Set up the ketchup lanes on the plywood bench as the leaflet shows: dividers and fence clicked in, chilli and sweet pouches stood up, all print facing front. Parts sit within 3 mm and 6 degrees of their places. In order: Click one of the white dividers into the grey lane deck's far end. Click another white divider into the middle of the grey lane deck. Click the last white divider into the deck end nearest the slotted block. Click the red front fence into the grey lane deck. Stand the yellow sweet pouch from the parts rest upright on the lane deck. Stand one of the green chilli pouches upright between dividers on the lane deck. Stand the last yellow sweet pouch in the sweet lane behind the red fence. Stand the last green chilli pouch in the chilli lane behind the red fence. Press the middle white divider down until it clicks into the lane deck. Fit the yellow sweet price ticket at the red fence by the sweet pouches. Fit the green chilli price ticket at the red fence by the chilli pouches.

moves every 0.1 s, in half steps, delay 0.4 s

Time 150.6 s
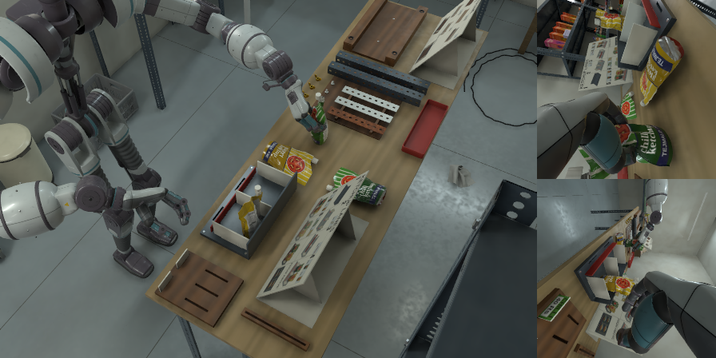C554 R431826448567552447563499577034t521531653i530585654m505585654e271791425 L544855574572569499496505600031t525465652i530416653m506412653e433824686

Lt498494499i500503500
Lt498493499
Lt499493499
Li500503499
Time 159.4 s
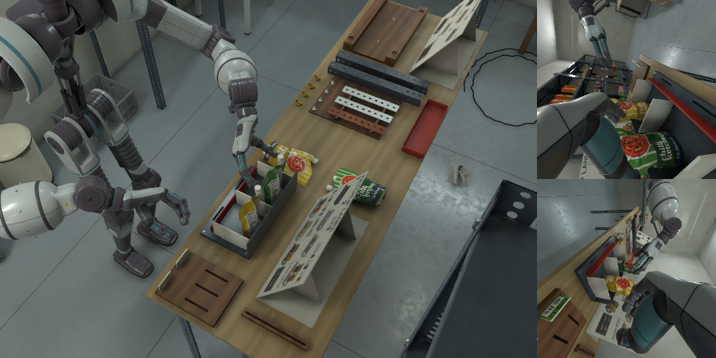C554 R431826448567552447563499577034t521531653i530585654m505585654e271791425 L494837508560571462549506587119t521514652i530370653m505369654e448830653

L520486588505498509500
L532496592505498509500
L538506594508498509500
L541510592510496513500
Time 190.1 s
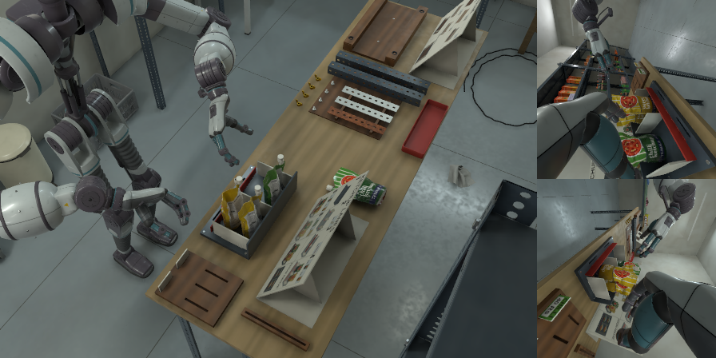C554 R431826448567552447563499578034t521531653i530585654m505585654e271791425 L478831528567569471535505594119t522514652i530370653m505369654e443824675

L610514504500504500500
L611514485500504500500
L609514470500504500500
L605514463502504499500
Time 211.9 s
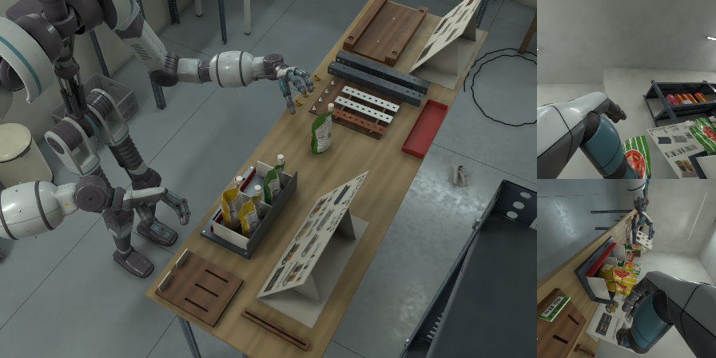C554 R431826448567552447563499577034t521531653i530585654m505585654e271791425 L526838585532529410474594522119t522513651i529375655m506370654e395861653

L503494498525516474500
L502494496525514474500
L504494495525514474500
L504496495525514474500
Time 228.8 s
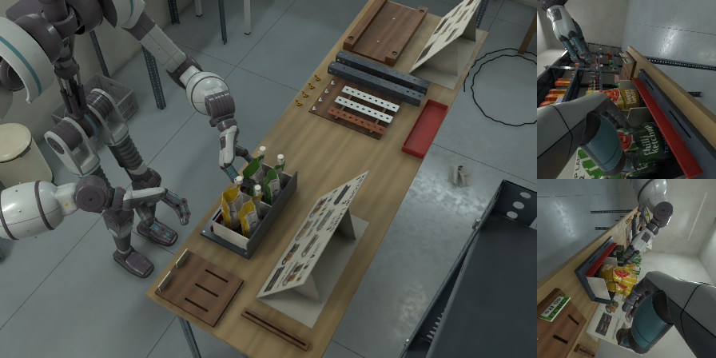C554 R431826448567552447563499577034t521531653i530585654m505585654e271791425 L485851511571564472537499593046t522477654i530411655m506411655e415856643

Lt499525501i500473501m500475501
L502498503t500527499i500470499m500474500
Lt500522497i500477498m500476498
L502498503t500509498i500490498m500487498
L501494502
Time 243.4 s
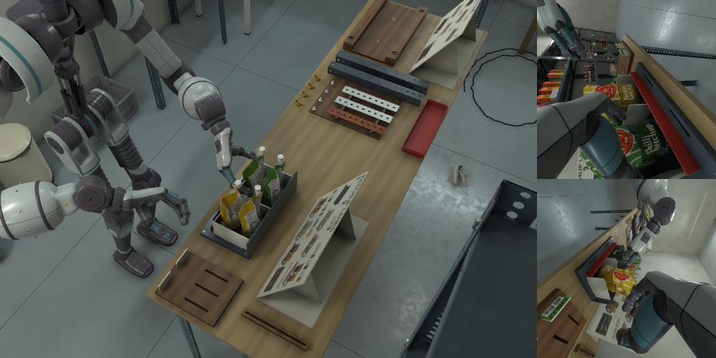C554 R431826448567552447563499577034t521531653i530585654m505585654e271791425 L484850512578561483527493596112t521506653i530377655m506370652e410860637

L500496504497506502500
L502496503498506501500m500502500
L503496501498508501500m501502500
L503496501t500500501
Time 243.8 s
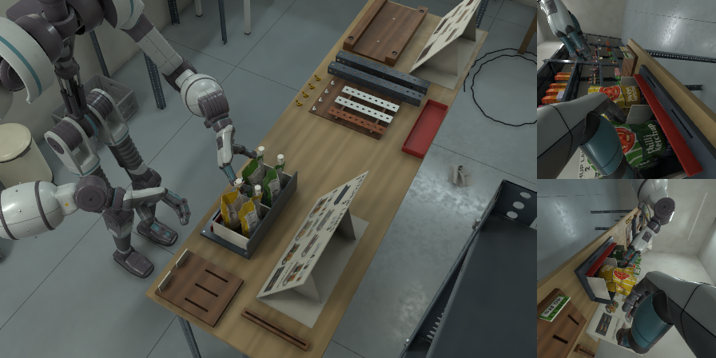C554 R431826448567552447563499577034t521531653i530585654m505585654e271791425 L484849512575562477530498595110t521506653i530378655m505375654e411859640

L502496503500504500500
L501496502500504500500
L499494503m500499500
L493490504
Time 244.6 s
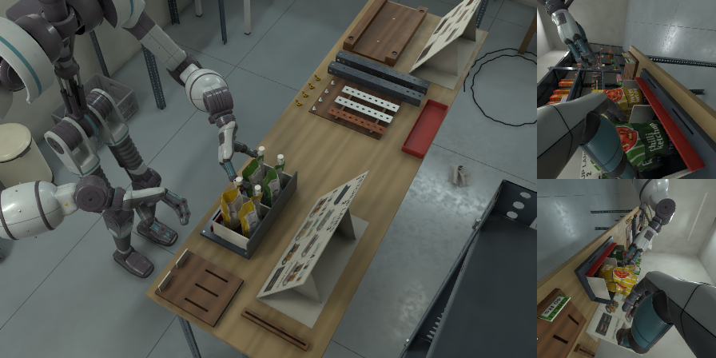C554 R431826448567552447563499577034t521531653i530585654m505585654e271791425 L484847513573562471537500593108t521506654i530378655m506379655e415856645

L476474514502500503500
L483482510
L491492505
L497496502
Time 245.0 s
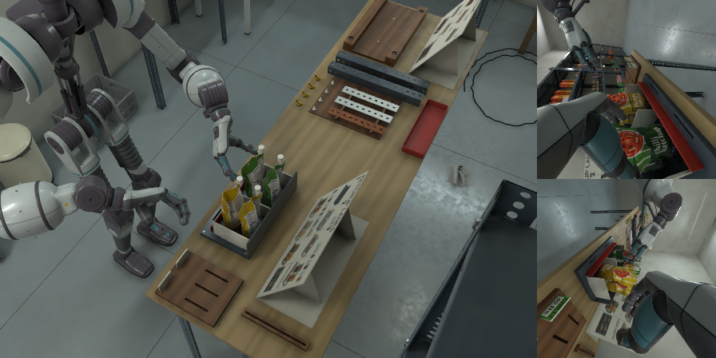C554 R431826448567552447563499577034t521531653i530585654m505585654e271791425 L480843515572563471537500593108t521506654i530378655m506378655e415856646

hold
hold
hold
hold
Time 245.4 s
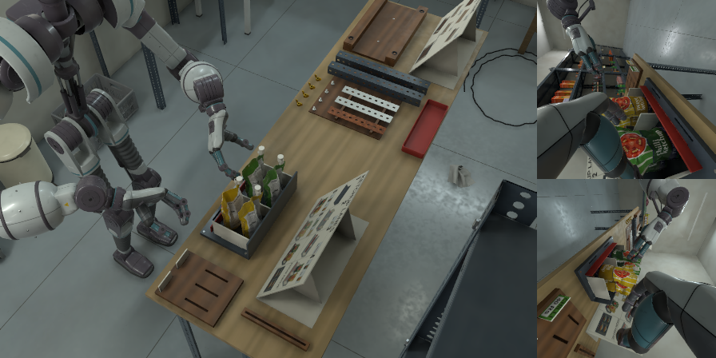C554 R431826448567552447563499577034t521531653i530585654m505585654e271791425 L476839518571564472537500593108t521506654i530378655m506378655e415855647

hold
hold
hold
hold
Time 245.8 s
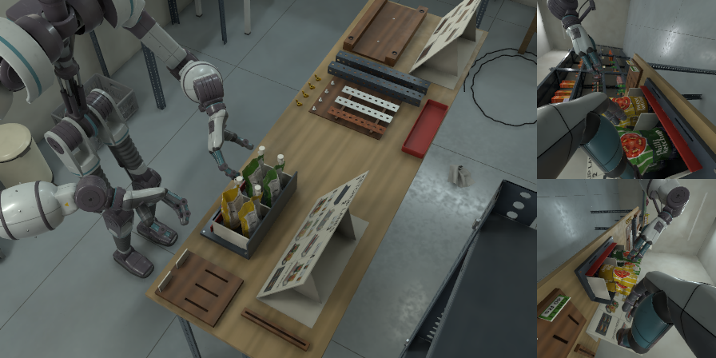C554 R431826448567552447563499577034t521531653i530585654m505585654e271791425 L476839518571564472537500593108t521506654i530378655m506378655e415855647

hold
hold
hold
hold
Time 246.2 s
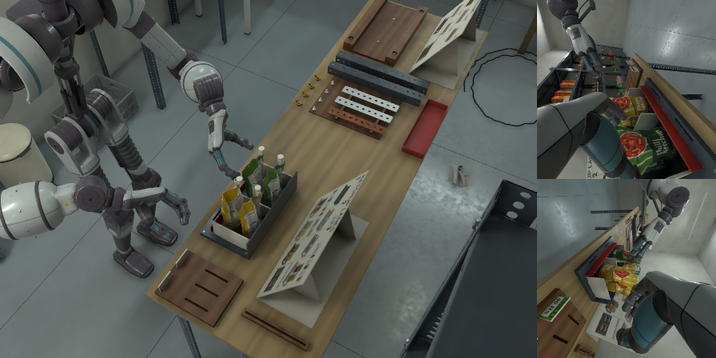C554 R431826448567552447563499577034t521531653i530585654m505585654e271791425 L476839518571564472537500593108t521506654i530378655m506378655e415855647

L490506499498502497500t500498500i500502500m500503500e485506502
L480512498497504495500t500495500i500506500m500507500e471510510
L476516498496504493500t500492500i500509500m500510500e466510517
L477514497493502492500t500490500i500510500m500511500e470506520
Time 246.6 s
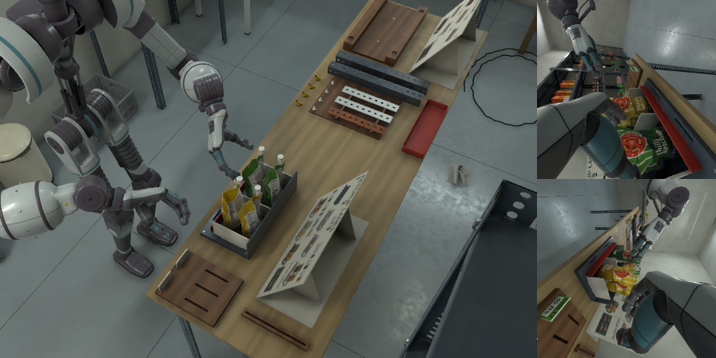C554 R431826448567552447563499577034t521531653i530585654m505585654e271791425 L476839518571564472537500593108t521506654i530378655m506378655e415855647

L476518495493502492500t500491500i500510500m500511500e466508522
L478518494492504491500t500491500i500510500m500511500e467508519
L480516493492504491500t500491500i500510500m500511500
L482522492492504491500t500492500i500510500m500511500
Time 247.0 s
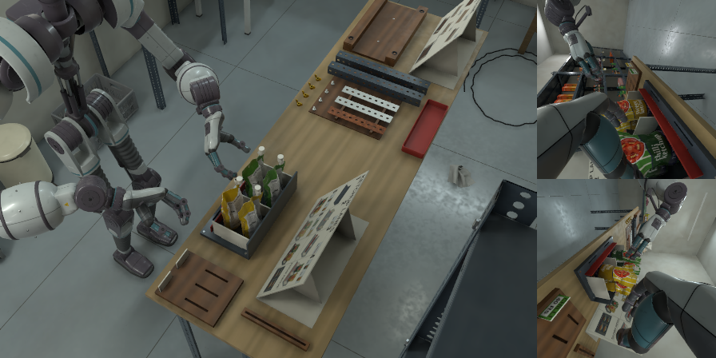C554 R431826448567552447563499577034t521531653i530585654m505585654e271791425 L473841517573561469539500592094t521500654i530385655m506386655e411856649

L484520488492504491500t500492500i500510500m500511500
L486520487492504491500t500492500i500511500m500511500
L488522486494504490500t500491500i500511500m500511500
L489522485494504490500t500491500i500511500m500511500
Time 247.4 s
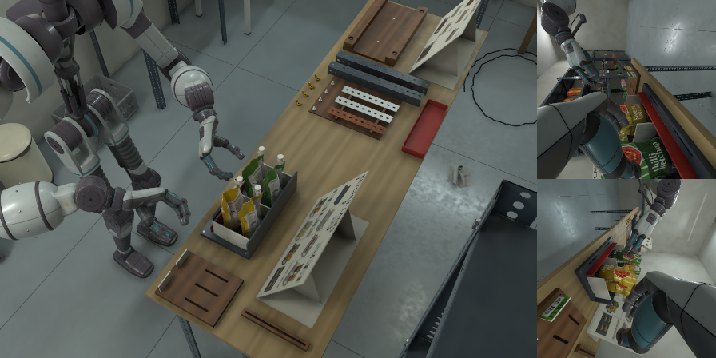C554 R431826448566552447563499577034t521531653i530585654m505585654e271791425 L469845515576555465541502591070t521489654i530398655m506400655e404858652

L491522484492504491500t500490500m500505500
L493522483492504491500t500489500i500507500m500505500
L496524484492504491500t500489500i500505500
L496522484492504491500t501492498i500508498m500505499
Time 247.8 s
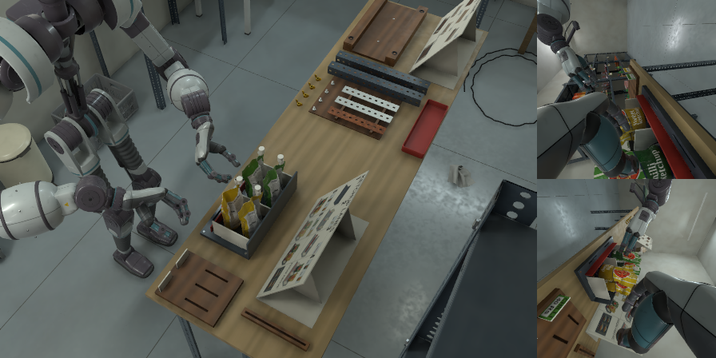C554 R431826448567552447563499577034t521531653i530585654m505585654e271791425 L466848513578549460543504590049t521480654i530410655m506412655e399859655

L496522484492504491500t500499500i500502500m500501500
L496522481492504491500t500498500
L496520484492504491500
L497520486495504491500i500499500
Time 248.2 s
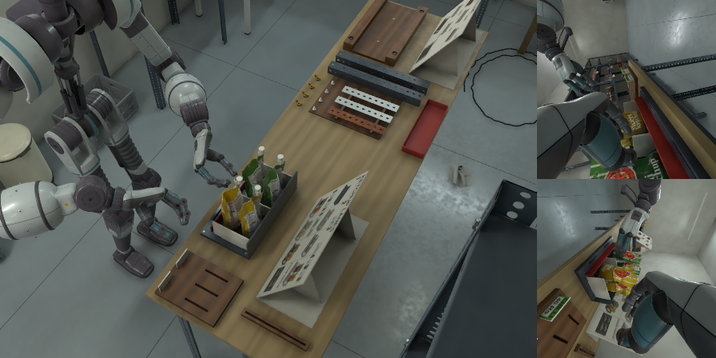C554 R431826448567552447563499577034t521531653i530585654m505585654e271791425 L465853509580540456546505588026t521466654i530420655m506420655e396859656

L497512490
L500506496499502498500
L499502498
hold
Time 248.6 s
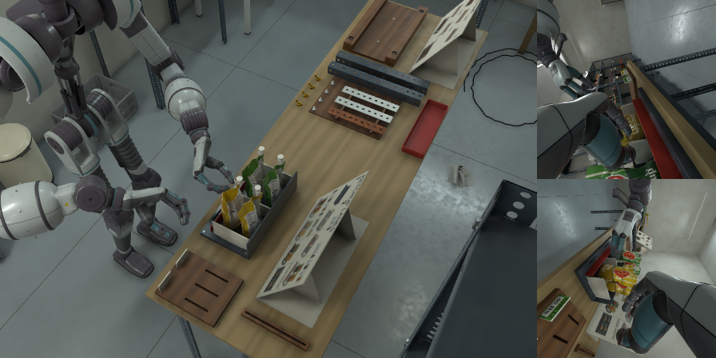C554 R431826448566552447563499577034t521531653i530585654m505585654e271791425 L464857505581533452549507587023t522464654i530421655m506421655e395859657

hold
hold
L509502495
L517506490497500499500
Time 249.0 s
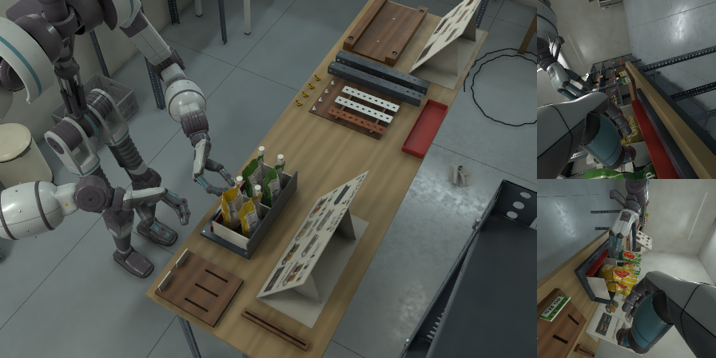C554 R431826448567552447563499577034t521531653i530585654m505585654e271791425 L464858504581531451550507586022t522463654i530421655m506421655e395859657

L523508487
L523510487e507502484
L519506489e505502485
L514508492500498500500e506502490
L510506494e509500495
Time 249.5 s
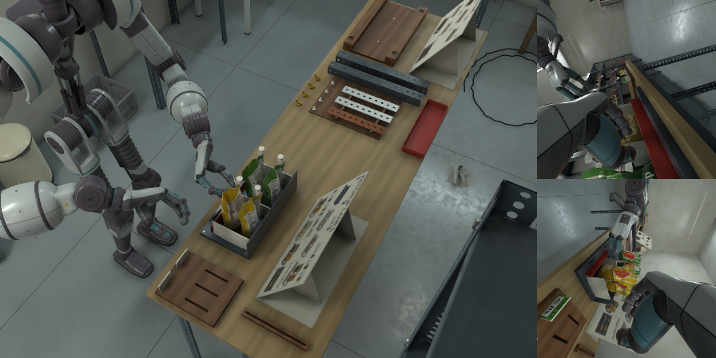C554 R431826448567552447563499577034t521531653i530585654m505585654e271791425 L465858503581530450550507586022t522463654i530421655m506421655e397859656

L510504494e508500493
L509500495e507500496
Le503500498
hold
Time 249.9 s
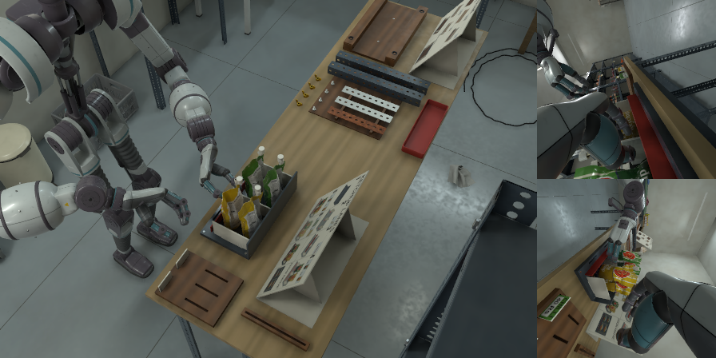C554 R431826448566552447563499577034t521531653i530585654m505585654e271791425 L470860501582530451549507587022t522463654i530421655m506421655e399859654

hold
hold
hold
hold
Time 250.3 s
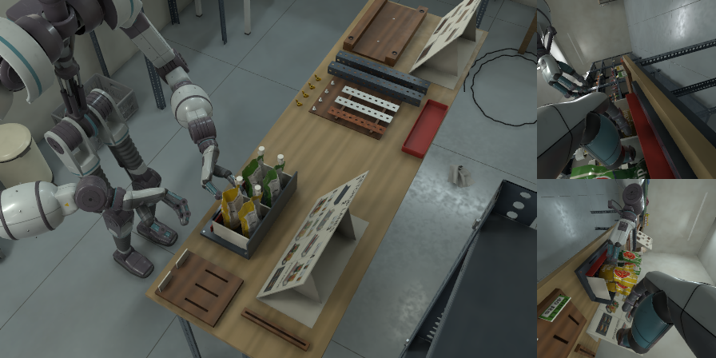C554 R431827448566552447563499577034t521531653i530585654m505585654e271791425 L471861500582530451549507587022t522463654i530421655m506421655e400859653

L502500499t500497500i500503500m500502500
L503500501t500494500i500506500m500505500
L504500500i500506500m500505500
L505500501t500494500i500506500m500505500
Lt500495500i500506500m500505500
L503502501500502500500t500495500i500506500m500505500
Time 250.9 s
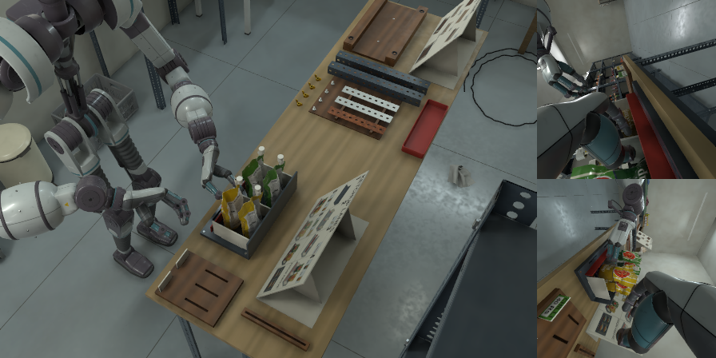C554 R431826448567552447563499577034t521531653i530585654m505585654e271791425 L471861500582530451549507587020t522462654i530422655m506422655e400859653

Lt500495500i500507500m500506500
Lm500501499
Lt501487495i500509496m500504498
Lt503474489i499516492m500507496
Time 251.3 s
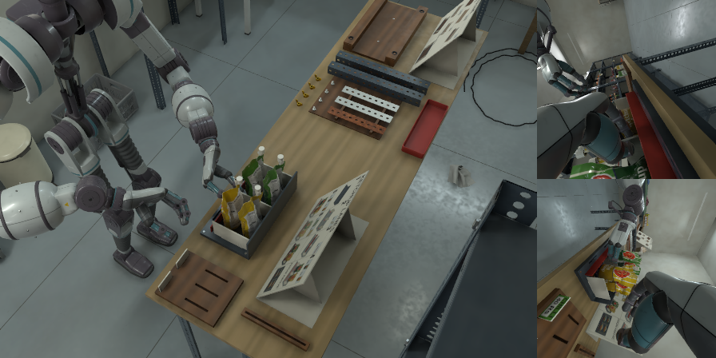C554 R431826448567552447563499577034t521531653i530585654m505585654e271791425 L472861500582530451549508587006t522455654i530430655m506428655e401859653

Lt504465483i499522488m500511494
hold
Lt505467485i500523490m501511495
Li502523490
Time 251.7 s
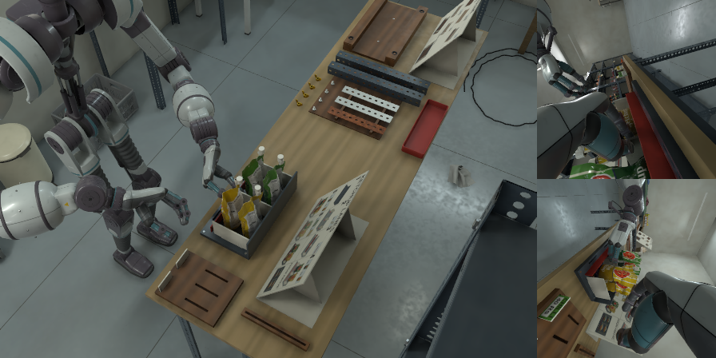C554 R431826448567552447563499577034t521531653i530585654m505585654e271791425 L472861500581530450550508586002t522453654i530433656m506430654e402858654

L500498500
L500496500
L500494500
L500494500
L500494500
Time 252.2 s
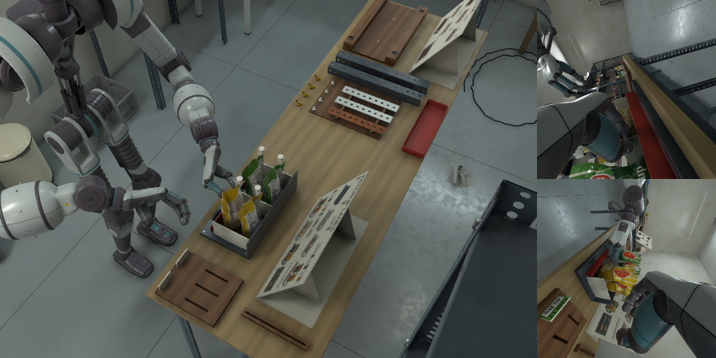C554 R431826448567552447563499577034t521531653i530585654m505585654e271791425 L472861500581530450550507586000t521451653i528433655m506431654e402858654

L498494501
L498494501
L500496500
hold
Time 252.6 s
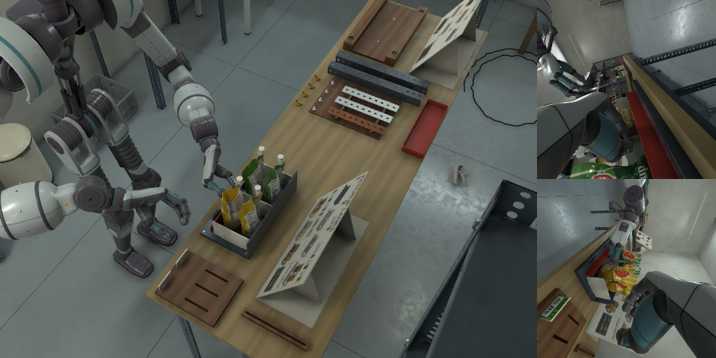C554 R431826448567552447563499577034t521531653i530585654m505585654e271791425 L472860500581530450550507586000t521451653i527433655m506431654e403858654

hold
hold
Lt506463482i501527487m500512494
L500504500t506462481m501513494
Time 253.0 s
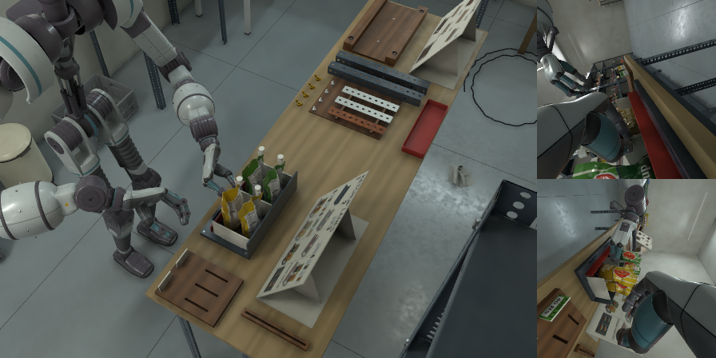C554 R431826448567552447563499577034t521531653i530585654m505585654e271791425 L472859500581530450550507586000t521451653i527433655m506431654e403858654

L500508500t506461481m501513494
L500510500
L500508500
L498506501
L498506501
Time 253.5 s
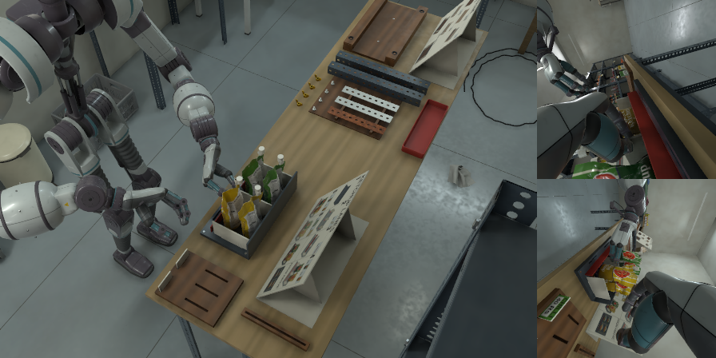C554 R431826448567552447563499577034t521531653i530585654m505585654e271791425 L472859500581530450550508586000t521451653i529433655m506431654e403858654

L500506500
L502506499
L503508501
hold
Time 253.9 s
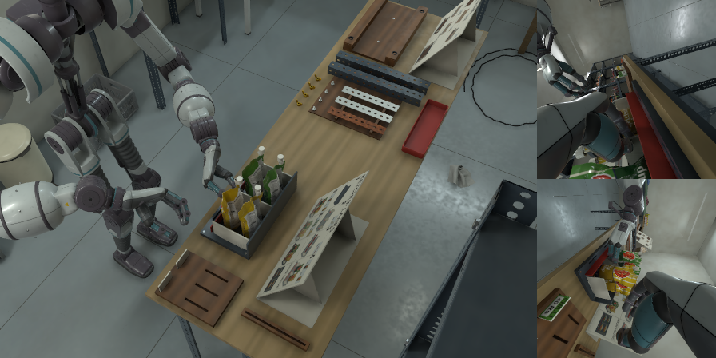C554 R431826448567552447563499577034t521531653i530585654m505585654e271791425 L472861500581530450550508586000t521451653i530433655m506431654e402858654

hold
L502508499
hold
hold
